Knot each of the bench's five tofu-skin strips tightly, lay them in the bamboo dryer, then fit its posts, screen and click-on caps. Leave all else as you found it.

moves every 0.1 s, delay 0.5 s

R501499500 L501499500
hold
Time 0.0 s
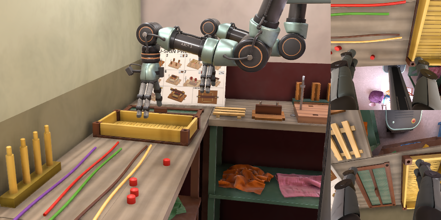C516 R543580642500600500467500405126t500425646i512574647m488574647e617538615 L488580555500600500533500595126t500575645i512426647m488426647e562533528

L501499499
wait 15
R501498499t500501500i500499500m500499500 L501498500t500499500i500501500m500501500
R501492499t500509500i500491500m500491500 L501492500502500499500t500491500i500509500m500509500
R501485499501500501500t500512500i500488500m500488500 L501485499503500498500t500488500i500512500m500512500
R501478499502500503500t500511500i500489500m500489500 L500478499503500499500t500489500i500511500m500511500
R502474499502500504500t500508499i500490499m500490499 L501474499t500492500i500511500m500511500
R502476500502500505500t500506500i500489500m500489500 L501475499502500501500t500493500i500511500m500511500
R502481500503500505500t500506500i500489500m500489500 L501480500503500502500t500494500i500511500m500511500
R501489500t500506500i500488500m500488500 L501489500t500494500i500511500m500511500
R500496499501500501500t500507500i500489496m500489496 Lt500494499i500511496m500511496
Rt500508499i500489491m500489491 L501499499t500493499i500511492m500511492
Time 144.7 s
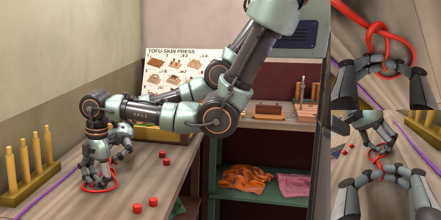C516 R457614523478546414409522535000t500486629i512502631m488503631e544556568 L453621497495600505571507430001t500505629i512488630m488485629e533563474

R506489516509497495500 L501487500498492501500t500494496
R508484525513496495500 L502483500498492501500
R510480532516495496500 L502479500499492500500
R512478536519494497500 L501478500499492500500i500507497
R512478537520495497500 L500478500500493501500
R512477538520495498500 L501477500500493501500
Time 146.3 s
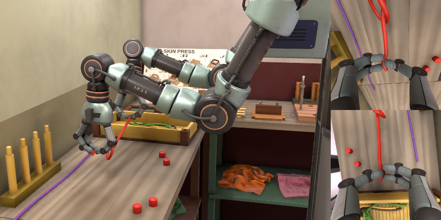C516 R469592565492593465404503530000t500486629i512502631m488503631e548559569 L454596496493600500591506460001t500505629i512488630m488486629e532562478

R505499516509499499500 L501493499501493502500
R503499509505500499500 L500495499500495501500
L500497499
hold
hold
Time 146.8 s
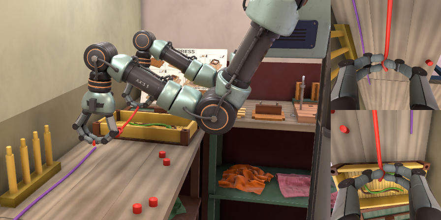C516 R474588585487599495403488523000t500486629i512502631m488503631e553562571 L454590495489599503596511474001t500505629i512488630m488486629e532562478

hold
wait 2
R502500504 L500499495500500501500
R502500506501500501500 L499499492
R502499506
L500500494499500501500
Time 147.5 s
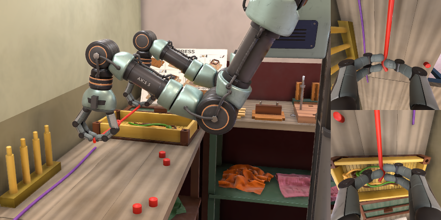C516 R475588588488599501403488522000t500486629i512502631m488503631e553562570 L454588495488599503597513479001t500505629i512488630m488486629e532562478

Li500507497
hold
L499499495
Lm500502499
hold
Lt500494495 B500497500
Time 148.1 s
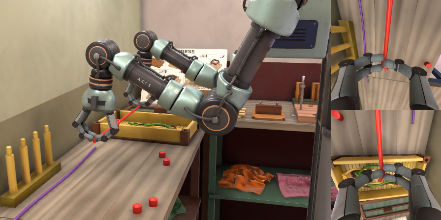C516 R475588589487599501403487522000t500486629i512503631m488503631e553562571 L454588495487599504597514479000t500504629i512488631m488487629e533562477

B499488500
B498475501
B496462501
B495451501
B495444500
B495438501
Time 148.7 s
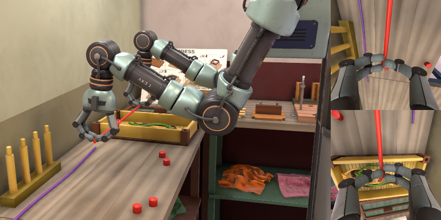C516 R475588589487599502403487522000t500486629i512503631m488503631e553562571 L454588495487599504597514479000t500504629i512489631m488487629e533563478

B495435501
B494434501
B494436501
B495441501
B496448501
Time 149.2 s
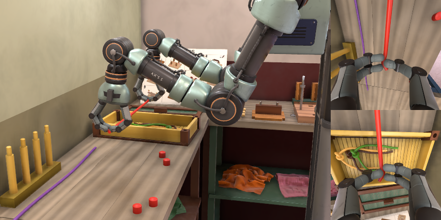C516 R482588612487599501403487522000t500486629i512503631m488503631e560562591 L462588518487599504597514479000t500504629i512489631m488487629e540562498

B496458500
B497468500
B498480500
hold
R501499501
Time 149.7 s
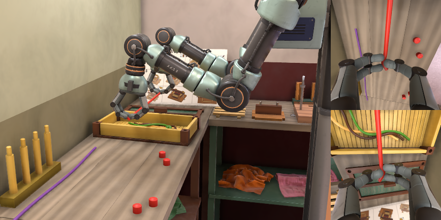C516 R492588644487599501403487522000t500486629i512503631m488503631e570562623 L472588550487599503597514480000t500504629i512489631m488487629e550563530

hold
hold
hold
hold
hold
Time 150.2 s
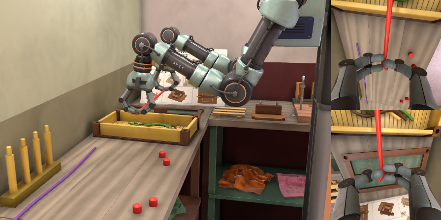C516 R496588655487599501403487522000t500486629i512503631m488503631e574562637 L476588561487599503597514480000t500504629i512489631m488487629e555563544

hold
hold
R508496493497496504500 L509500506505505499500
R516494487493493507500 L517502514511509499500
R519492477489491508500 L526504522515511497500i500507497
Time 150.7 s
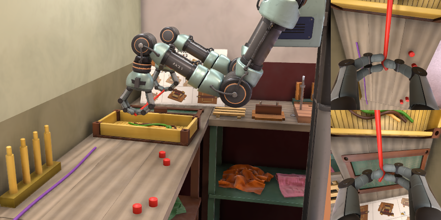C516 R496588655487599501403487522000t500486629i512503631m488503631e574562637 L475588560487599503597514480000t500504629i512489631m488487629e554563543

R514494470487491507500 L530504527516511495500
R495501469487491502500 L528506532516512493500
R476508474489490497500 L522509535516512491500
R465513480493490493500 L510511538515511489500
R464516483497491493500 L499512539513511488500
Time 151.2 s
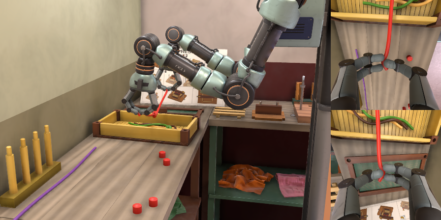C516 R499587651481598494403482517000t500486629i512502631m488503631e579564636 L480589564488598514595515473000t500504629i512489631m488487629e557564543

R465517486501492496500 L487513537507512490500
R466518488503492500500 L480515534502512494500
R467521490503491502500 L474516531497511500500
R468523492503491504500 L472518528494510506500
R469524494501492504500 L471519524494510510500
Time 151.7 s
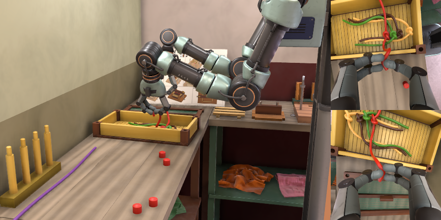C516 R491590637487596474401487503000t500486629i512502631m488503631e574562636 L490593583509591541590510458000t500504629i512489631m488487629e561565543

R470523494498492503500 L472520521495511513500
R475520496497492502500 L475517516496511513500
R481515497496493502500 L481513512498510512500t500494496
R491507498497495501500t500506497i500498497m500498497 L490506506t500499498i500504498m500501500
R498501499t500499499i500508499m500508499 L498501501500502503500t500508500i500498499m500497501
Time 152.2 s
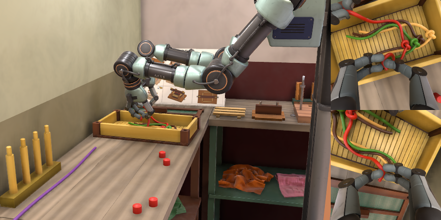C516 R473602631490597476402487486000t500486629i512502631m488503631e559552635 L477603600520591536580506440000t500504629i512489631m488487629e543554552

Rt500495500i500515499m500515499 L501499499t500514501i500493500m500495502
Rt500493501i500515500m500515500 Lt500514501i500492501m500494502
Rt500495501 Li500494501m500496501
Ri500505500m500504500 Lt500504500
Ri500501500 Lt500501500
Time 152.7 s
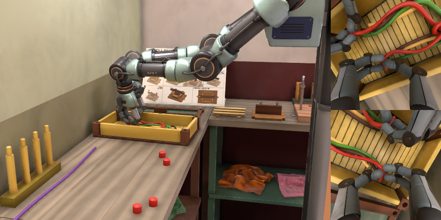C516 R462610629492595470404484475000t500486629i512503631m488504631e546540641 L466610607509595530568516428000t500505629i512489630m488487629e534544558

hold
hold
hold
hold
hold
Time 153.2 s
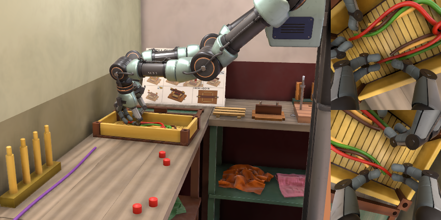C516 R463610629492595470404484475022t500480630i512519631m488519631e546539641 L467610607509595529567516428021t500520630i512482631m488481631e534544558

hold
R502490500 L501487499498500498500
R503481501501502500500t500499500i500501500m500501500 L501475498496503496500
R508474505505509497500 L502473494496517500500
R515474510510517494500 L504480487497532504500t500504500i500496500m500496500
R522482516513524492500i500501500 L504486482498542507500t500512500i500488500m500488500
R526494520514526491500 L504492480499545508500t500516506i500480510m500480510
R523500519513523492500 L505497481500545506500t500517510i500485509m500486509
R517501514510518494500 L505498482500545505500i500489508m500489508
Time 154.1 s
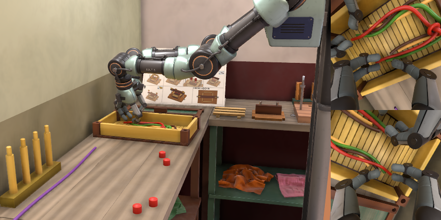C516 R463606629491595471404484476022t500480630i512519631m488519630e547541640 L466605606512596527566512426021t500520630i512481631m488481631e533542558

R509501508506510496500 L504500481501546505500t500506505
L505500481503545505500
R502499500 L505500480504545505500
R502499499500500500500 L505501479505545506500
L505500480505546506500
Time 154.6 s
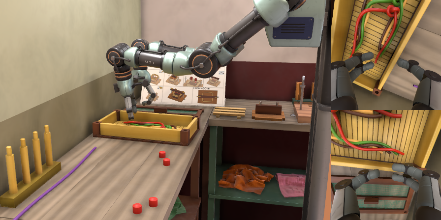C516 R473600638497600494401498513024t500479630i512520631m488520630e554548634 L468599597515598513501513401054t500535635i512464639m488464638e533542559

L505500481505545505500
L504500481504544505500
L504501481503542505500
L503500488501527504500
hold
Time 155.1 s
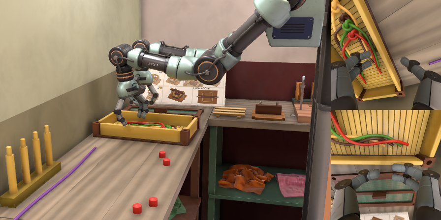C516 R475600641500600500402500522024t500479630i512520631m488520630e555548634 L470600587513599506426514434064t500541641i512460641m488460641e538548556

L501499501500502500500
R501499501 L501499501
hold
hold
hold
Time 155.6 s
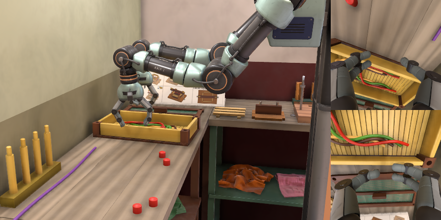C516 R475600640500600500402500522024t500479630i512520631m488520630e555548634 L472600578508600505400508500064t500541640i512460641m488460641e543554552

B501502500
B502510500
B504520499
B506532499
B508541500
B510551500
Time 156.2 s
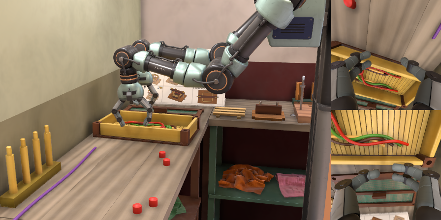C516 R475600641500600500402500522024t500479630i512520631m488520630e554548634 L472600578508600505400508502064t500541640i512460641m488460641e543554552

B511556499
B512562499
B513566499
B513567499
B513567499
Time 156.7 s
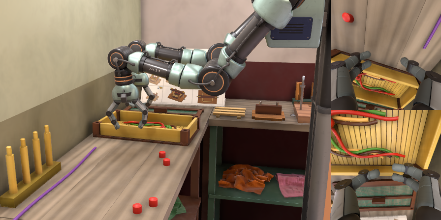C516 R470600630500600499403500522024t500479630i512520631m488520630e549548622 L467600567508600504400508502064t500541640i512460641m488460641e537554541

B513566499
B513563499
B511556499
B510550499
B508543499
